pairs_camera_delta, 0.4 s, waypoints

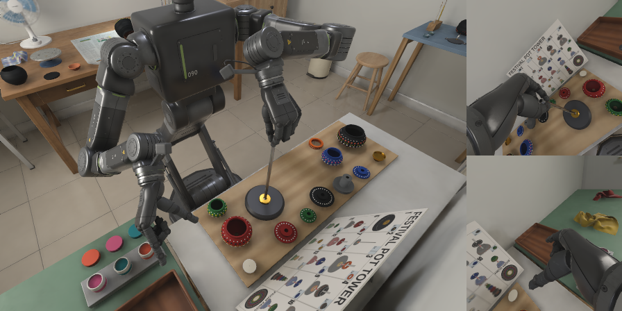R -123 185 543, 65 73 22, -51 63 -59, 68, tips 15 -9 124, 15 103 125, 6 44 74, -10 40 66, -21 39 59. L 102 -40 626, 0 69 73, -45 -65 61, 0, tips 14 -39 124, 18 -55 125, 6 -44 73, -10 -40 66, -21 -40 59. Base. Camera 1515, -1 -68 -73

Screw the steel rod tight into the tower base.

R: position x=+0 y=-1 z=+0 rotation rx=+0.0 ry=+0.0 rz=+0.0 grip=-1 thumb thumb_x=+0 thumb_y=+0 thumb_z=+0 index index_x=+0 index_y=-1 index_z=+0 middle middle_x=+0 middle_y=+0 middle_z=+0 ring ring_x=+0 ring_y=+0 ring_z=+0 little little_x=+0 little_y=+0 little_z=+0 | L: position x=+1 y=+0 z=+0 rotation rx=+0.1 ry=+0.4 rz=-0.5 thumb thumb_x=-7 thumb_y=-3 thumb_z=+1 index index_x=+6 index_y=+2 index_z=+1 middle middle_x=+0 middle_y=+0 middle_z=-1 ring ring_x=+0 ring_y=+0 ring_z=+0 little little_x=+0 little_y=+0 little_z=+0 | base forward=+0 left=+0 turn_left=+0.0
